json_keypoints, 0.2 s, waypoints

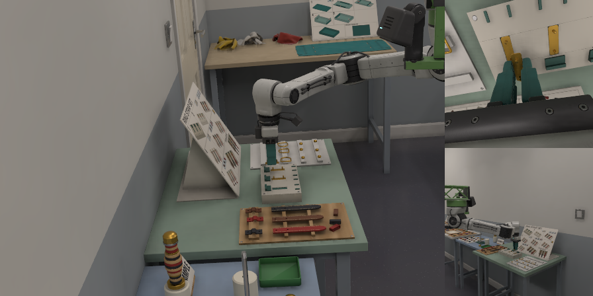R 858 33 65, 0 0 -100, -19 98 0, 13. Base. Camera 489 1775 805, 27 -89 -36, -96 -26 -9
{"arm": {"points": [857.9, 32.9, 185.4, 861.4, 16.5, 65.4, 855.1, 49.4, 65.4]}, "base": [0.0, 0.0, 0.000]}

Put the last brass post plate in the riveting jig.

{"arm": {"points": [837.8, 87.4, 185.4, 840.7, 72.1, 65.4, 834.3, 102.8, 65.4]}}
